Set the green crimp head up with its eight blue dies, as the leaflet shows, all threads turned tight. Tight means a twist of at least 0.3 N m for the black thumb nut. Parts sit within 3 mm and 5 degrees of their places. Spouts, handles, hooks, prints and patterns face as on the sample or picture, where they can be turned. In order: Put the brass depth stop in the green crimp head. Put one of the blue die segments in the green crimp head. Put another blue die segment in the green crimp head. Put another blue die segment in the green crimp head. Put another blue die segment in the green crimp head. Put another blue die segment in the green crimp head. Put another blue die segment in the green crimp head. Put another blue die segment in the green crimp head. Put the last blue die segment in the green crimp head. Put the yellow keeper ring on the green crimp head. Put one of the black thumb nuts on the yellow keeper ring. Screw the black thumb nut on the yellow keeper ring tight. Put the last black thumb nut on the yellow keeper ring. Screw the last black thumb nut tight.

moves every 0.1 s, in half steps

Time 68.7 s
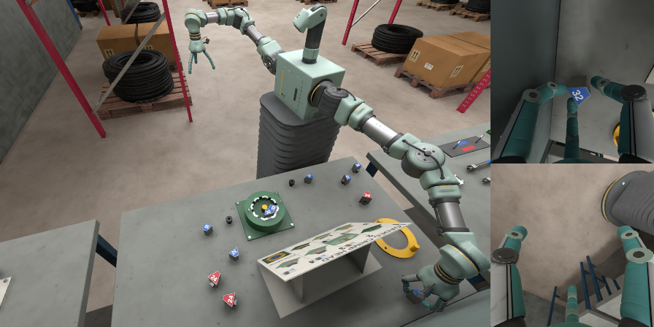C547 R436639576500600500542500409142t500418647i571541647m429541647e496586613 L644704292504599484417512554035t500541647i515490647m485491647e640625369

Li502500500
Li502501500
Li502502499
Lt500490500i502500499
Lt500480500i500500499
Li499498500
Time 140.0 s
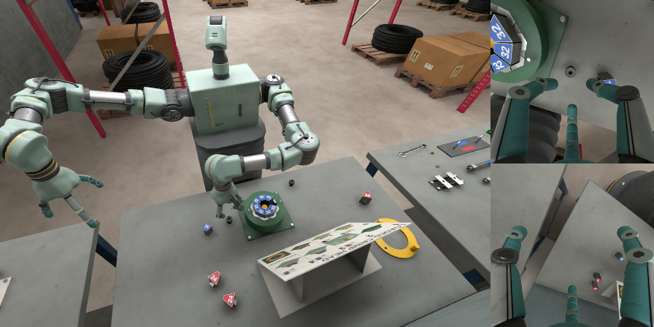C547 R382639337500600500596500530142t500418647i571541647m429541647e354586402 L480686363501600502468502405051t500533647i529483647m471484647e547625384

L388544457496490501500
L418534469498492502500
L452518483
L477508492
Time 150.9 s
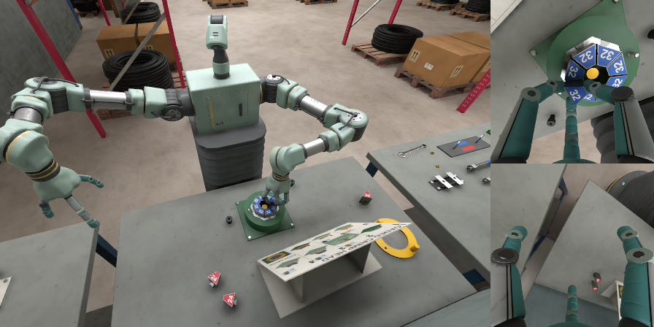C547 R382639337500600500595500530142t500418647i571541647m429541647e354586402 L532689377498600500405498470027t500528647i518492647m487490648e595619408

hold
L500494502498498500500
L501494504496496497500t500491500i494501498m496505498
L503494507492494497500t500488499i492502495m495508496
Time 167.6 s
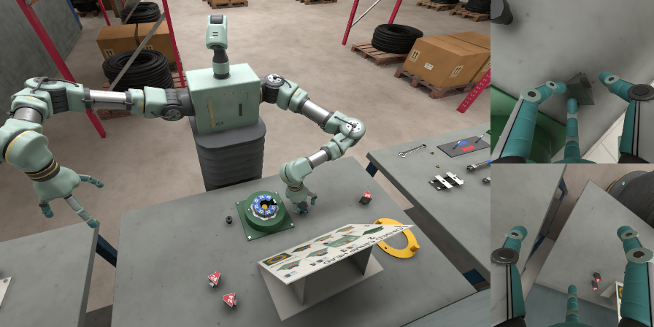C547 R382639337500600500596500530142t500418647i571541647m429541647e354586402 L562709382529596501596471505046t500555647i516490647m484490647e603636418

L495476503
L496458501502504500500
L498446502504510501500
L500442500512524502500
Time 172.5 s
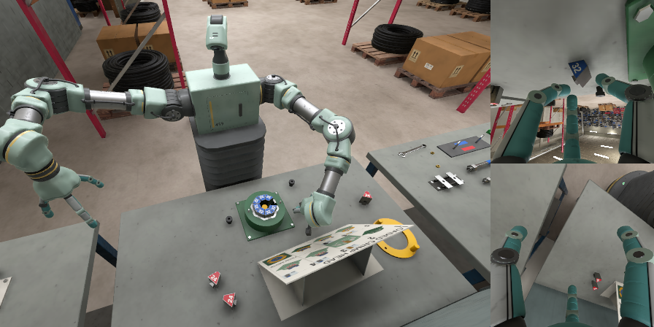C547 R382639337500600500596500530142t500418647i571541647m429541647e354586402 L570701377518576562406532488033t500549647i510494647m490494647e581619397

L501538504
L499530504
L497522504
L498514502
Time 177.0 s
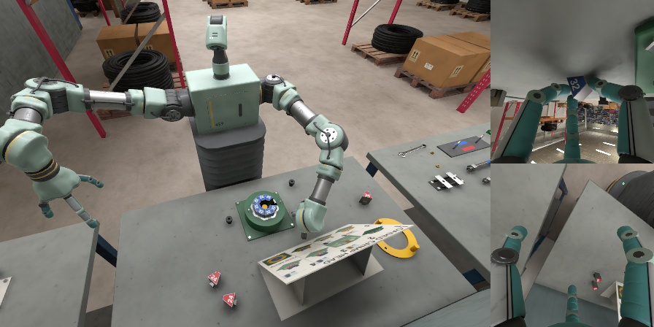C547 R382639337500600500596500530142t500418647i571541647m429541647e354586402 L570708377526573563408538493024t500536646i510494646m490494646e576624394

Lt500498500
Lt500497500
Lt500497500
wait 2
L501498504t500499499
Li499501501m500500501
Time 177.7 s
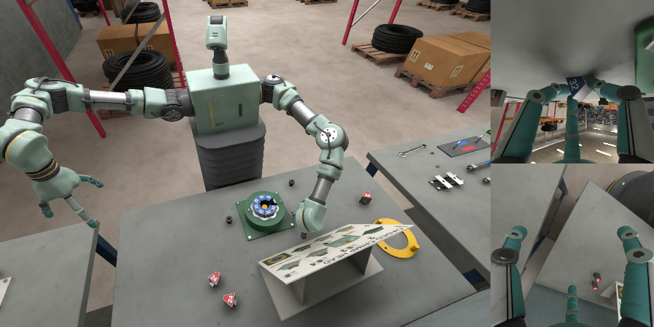C547 R382639337500600500596500530142t500418647i571541647m429541647e354586402 L570708377526573563408538493023t500535647i511494646m490494646e576624394

Lt500500499
Lt500501499i499501500
Lm501501500
Li499501498m501501499
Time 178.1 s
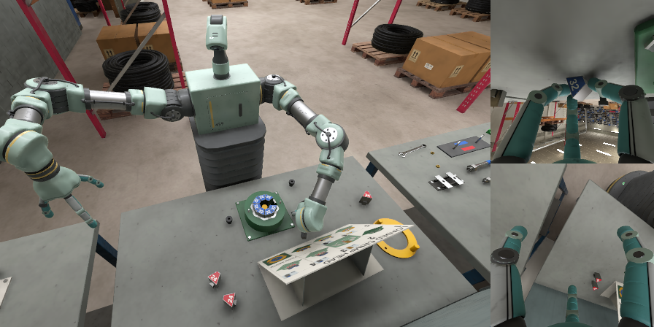C547 R382639337500600500596500530142t500418647i571541647m429541647e354586402 L570708377526573563408538493023t500536646i510494647m490494647e576624394

hold
Lt500490502i500500499m500500499
Li501500501
Lt500492503
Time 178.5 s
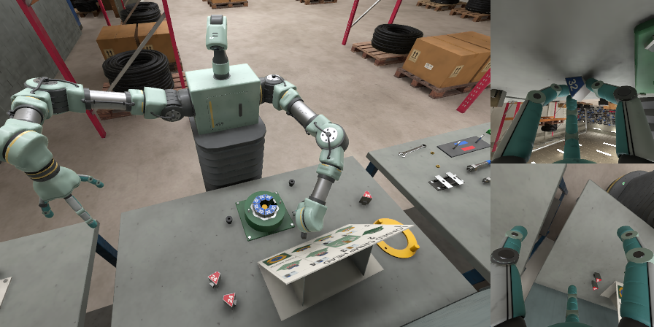C547 R382639337500600500596500530142t500418647i571541647m429541647e354586402 L570708377526573563408538493022t500532648i510493646m490493647e576624394

Lt500489501i501501501m499501500
Lt500487500i501503501m498504500
Li501506500m498507500
Li501509498m498511499
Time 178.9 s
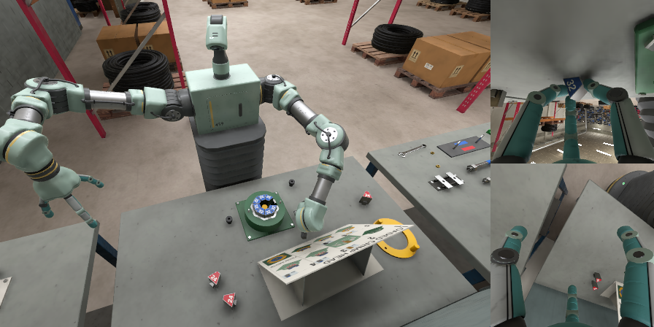C547 R382639337500600500596500530142t500418647i571541647m429541647e354586402 L570707377526573563408538493022t500528651i510491648m489490648e576624394

Lt500490497i501512496m500513497
Li501512496m502514496
hold
hold
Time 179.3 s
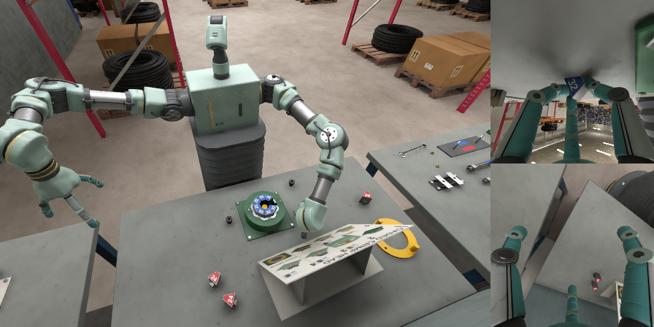C547 R382639337500600500596500530142t500418647i571541647m429541647e354586402 L570707377526573563408538493021t500530651i510494646m490493647e576624394

L501492504497502504500
L501484504493504507500
L504474509484508519500
L506466511472512531500
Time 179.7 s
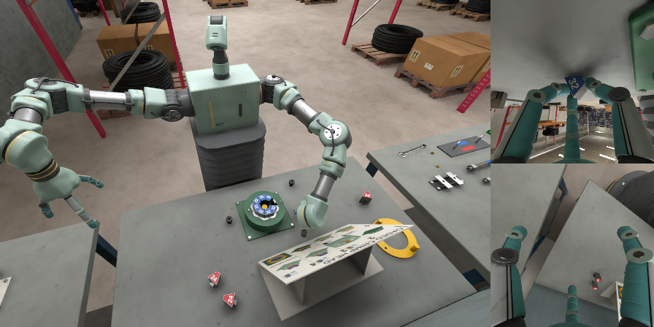C547 R382639337500600500596500530142t500418647i571541647m429541647e354586402 L570706377523577559406533494021t500532651i511495646m491494647e579622396

L508464514460520543500
L507464516450524552500
L507468516443528555500
L507474516441530554500
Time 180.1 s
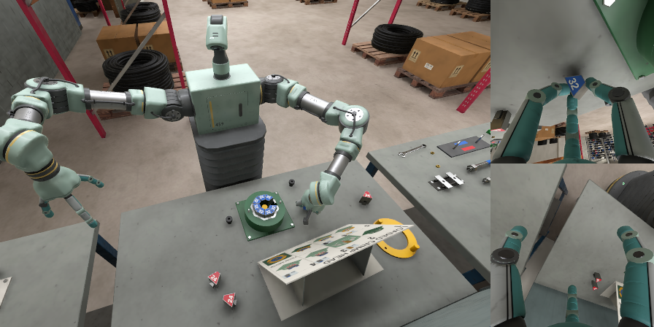C547 R382639337500600500596500530142t500418647i571541647m429541647e354586402 L570702379510591540401511500021t500532651i511495646m490494647e597616409

L509480516438532552500
L509486518436534549500
L509490518434534547500
L509492518433534545500
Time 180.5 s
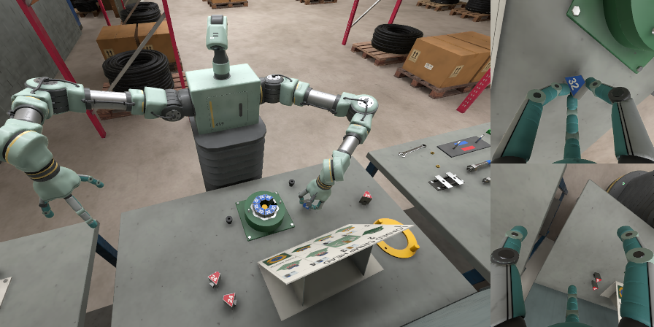C547 R382639337500600500596500530142t500418647i571541647m429541647e354586402 L571701380486599505403486520021t500532651i511495646m490494647e613619431

L509494518430532540500
L509496518428532538500
L509498518424532535500
L509502518425530533500
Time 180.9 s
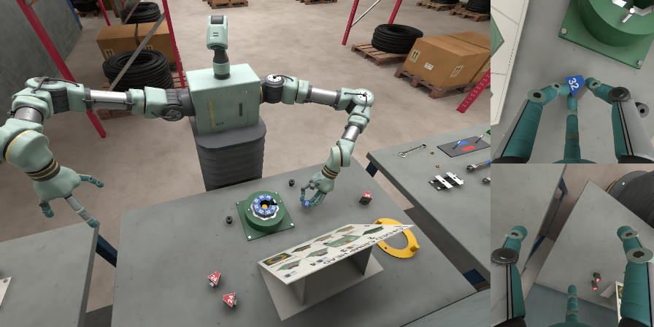C547 R382639337500600500596500530142t500418647i571541647m429541647e354586402 L571701381465590474412479543021t500532651i511495646m490494647e621625454

L509504516424528529500
L507506516424524525500
L508504512436518519500
L509502508449512513500
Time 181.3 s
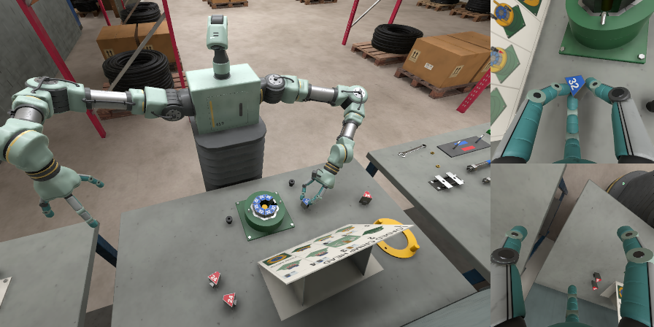C547 R382639337500600500596500530142t500418647i571541647m429541647e354586402 L571701383449570450421486560021t500532651i511495646m490495647e623631472

hold
hold
L502498502
L500496502496500501500
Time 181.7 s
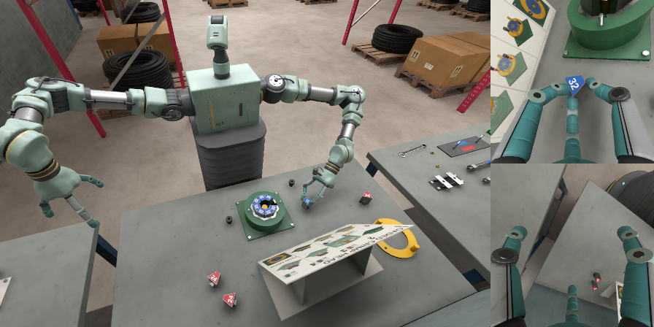C547 R382639337500600500596500530142t500418647i571541647m429541647e354586402 L572701382447564444423491563021t500532651i511495646m490495647e623632476

hold
L499496504
hold
hold
hold
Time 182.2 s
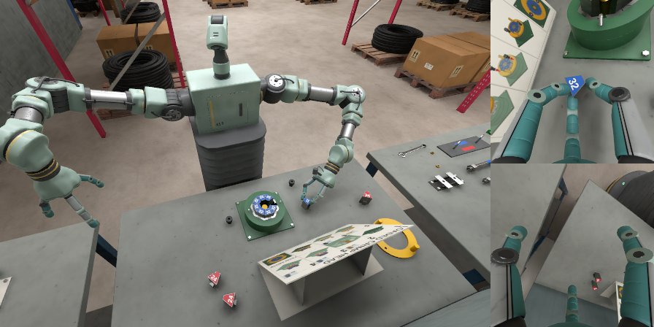C547 R382639337500600500596500530142t500418647i571541647m429541647e354586402 L572701383447563443423491563021t500532651i511495646m490495647e623633476

L500500502
L500504502
L500508502
L500510502
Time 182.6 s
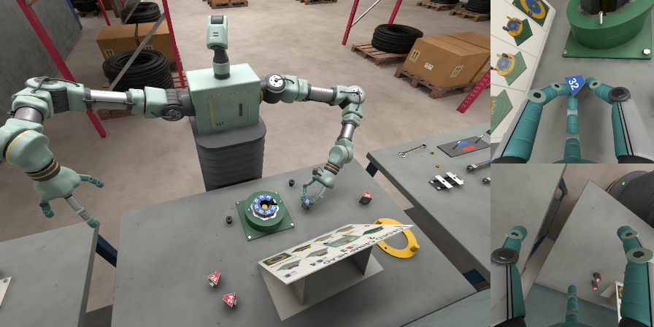C547 R382639337500600500596500530142t500418647i571541647m429541647e354586402 L572702383447563443423491563021t500532651i511495646m490495647e623633476

L500510502
L500512502
L498510502
L498510502
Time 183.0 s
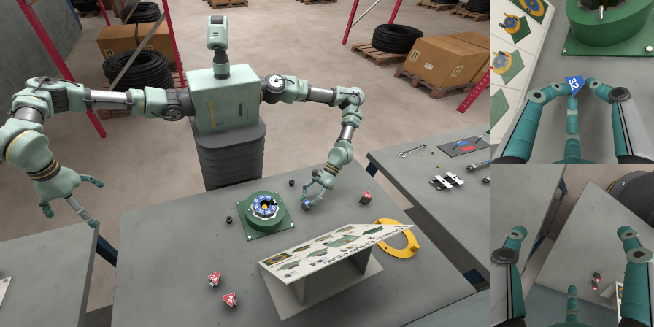C547 R382639337500600500596500530142t500418647i571541647m429541647e354586402 L572704382447563443423492563021t500532651i511495646m490495647e623634475

L500496502
hold
hold
hold
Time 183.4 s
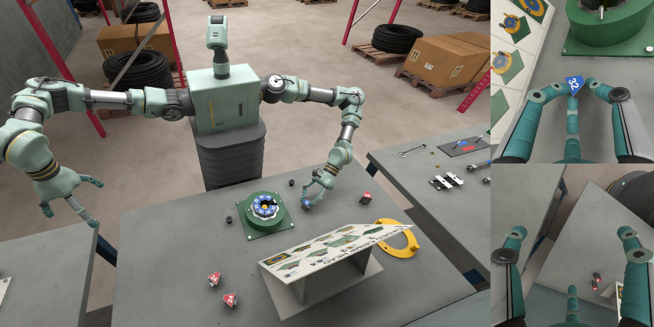C547 R382639337500600500596500530142t500418647i571541647m429541647e354586402 L572704382447563443423491563021t500532651i511495646m490495647e623634475

L499496504
hold
Lt500498499i505497500m494496500
Lt500513498i506496499
Lt500510498m494496499
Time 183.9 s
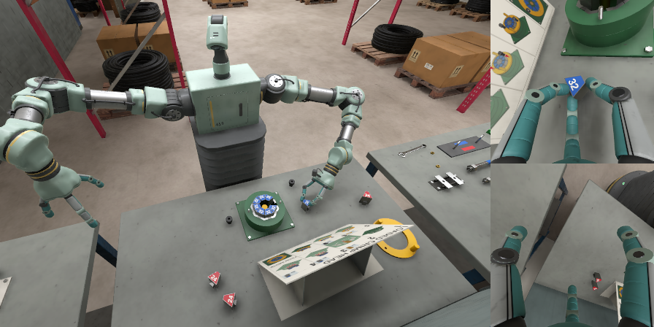C547 R382639337500600500596500530142t500418647i571541647m429541647e354586402 L572704383447563443423491563027t500534651i513493646m487493646e623634475

Lt500511498i507497500m493497499
Lt500512498i503499501m496498500
L500500502t500505498i500499501m499499501
Lt500500498i498500501m501500501
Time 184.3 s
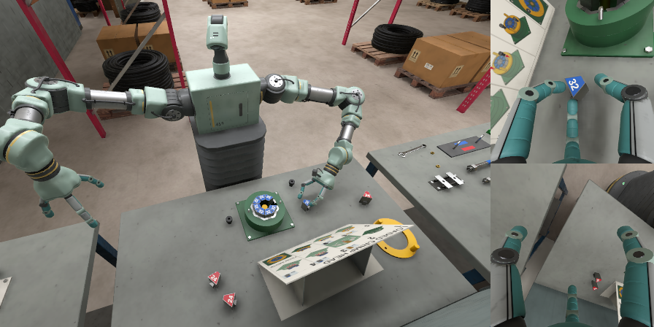C547 R382639337500600500596500530142t500418647i571541647m429541647e354586402 L572704383447563443423491563045t500549648i519491646m482490646e623634475

Lt500495499
Lt500496499
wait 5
L498496500
hold
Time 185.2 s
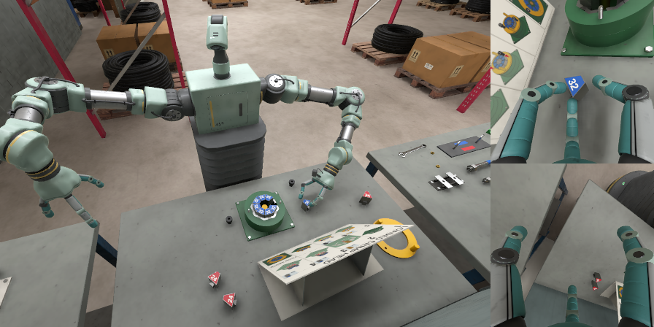C547 R382639337500600500596500530142t500418647i571541647m429541647e354586402 L572704383447563443423491563039t500544647i517491647m483490647e623634475

hold
hold
hold
L502494500
L502484500
